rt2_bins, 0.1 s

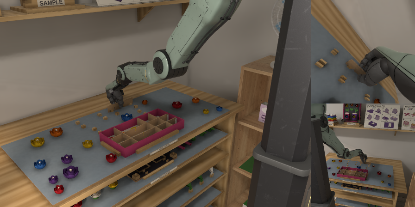R 771 -226 894, 5 -28 -96, 99 -11 8, 20, tips 20 36 148, 31 76 150, 8 76 150, -13 48 80. Base. Camera -256 697 1506, 59 -70 -41, -77 -64 0

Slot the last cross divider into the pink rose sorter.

0 128 128 128 128 128 128 217 128 130 128 128 126 128 128 126 128 128 128 128 128 128 128
